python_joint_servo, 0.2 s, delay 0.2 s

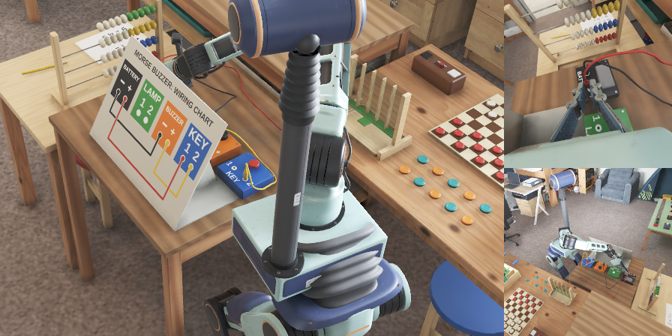R joints 40 62 67 114 53 -43 -90, 665 107 799, 70 12 -70, 17 -99 -1, 11. Torso joints 233. Base. Camera -929 705 2110, 63 -36 -69, -46 -89 4
arm.servo_j([0.704, 1.090, 1.168, 1.990, 0.930, -0.757, -1.570])
arm.gripper.move(0.011)
torso.move(0.233)
base.move(0.000, 0.000, 0.000)

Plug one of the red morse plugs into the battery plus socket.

arm.servo_j([0.692, 1.124, 1.143, 1.984, 0.879, -0.760, -1.543])
arm.gripper.move(0.000)
